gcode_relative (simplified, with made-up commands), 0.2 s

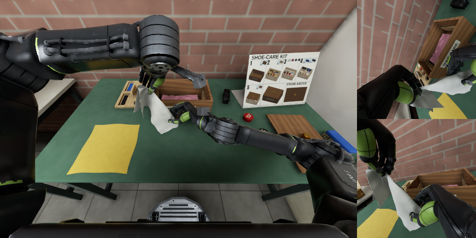R 434 29 160, 11 84 -53, 98 -1 18, 23, tips 15 27 125, 21 65 126, 4 66 126, -13 66 121, -28 68 109. L 448 95 281, 11 48 -87, -99 17 -3, 0, tips 16 -40 123, 21 -55 125, 4 -53 125, -12 -49 121, -27 -51 109. Base. Head 0 49. Camera 101 -1 525, 66 0 -75, 0 -100 0

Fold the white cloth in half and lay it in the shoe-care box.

T1 G91 G1 X0.0 Y0.0 Z0.0 A0.0 B0.0 C0.0 S15.0
T1 M100 (thumb) 0.4 5.4 -2.0
T1 M100 (index) 0.0 -5.7 -1.8
T1 M100 (middle) 0.0 -1.6 -0.8
T1 M100 (ring) 0.0 -5.8 0.0
T1 M100 (little) 0.9 -5.0 0.0
